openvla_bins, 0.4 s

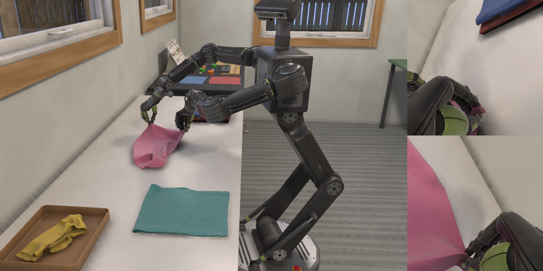R -289 -72 1928, -3 91 42, -87 18 -45, 0, tips 19 34 124, 21 51 126, 5 43 123, -13 47 122, -28 49 109. L -85 -31 1845, -7 94 33, 45 32 -83, 0, tips 17 -50 122, 22 -66 125, 5 -64 125, -13 -59 122, -27 -62 109. Base. Camera 1534, 0 -93 -38

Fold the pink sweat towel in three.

129 111 115 128 131 129 0 128 128 128 128 128 128 128 128 128 128 128 128 128 128 128 127 112 111 128 131 129 0 128 128 128 128 128 128 128 128 128 128 128 128 128 128 128 128 128 128
